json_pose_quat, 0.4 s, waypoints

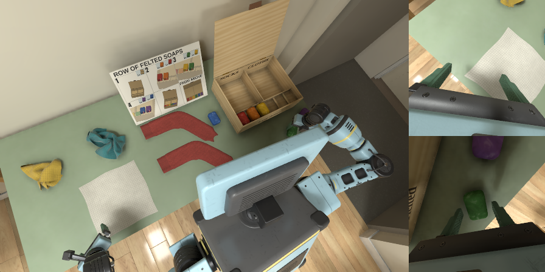R 303 -514 863, -1 1 -100, -73 -69 0, 66. L 306 545 937, 44 25 -86, 50 -86 0, 110. Base. Camera 268 181 1868, 21 -23 -95, -49 -87 10
{"right": {"position": [0.303, -0.514, 0.863], "rotation": [0.001, -0.919, 0.395, 0.008], "gripper": 0.066}, "left": {"position": [0.306, 0.545, 0.937], "rotation": [0.068, -0.932, -0.252, -0.253], "gripper": 0.110}, "base": [0.000, 0.000, 0.000]}

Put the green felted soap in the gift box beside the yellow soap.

{"right": {"position": [0.303, -0.515, 0.846], "rotation": [0.000, -0.917, 0.398, 0.005]}}
